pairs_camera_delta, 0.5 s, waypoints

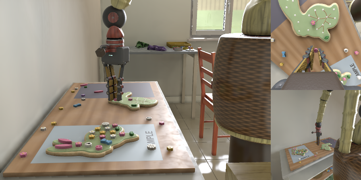R -71 19 1035, 0 97 24, 86 12 -50, 15. Base. Camera 353, -1 -97 -25

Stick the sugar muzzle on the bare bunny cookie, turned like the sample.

position x=-14 y=-21 z=+96 rotation rx=+0.6 ry=+25.5 rz=+6.9 grip=-4 | base forward=+1 left=+0 turn_left=+0.0
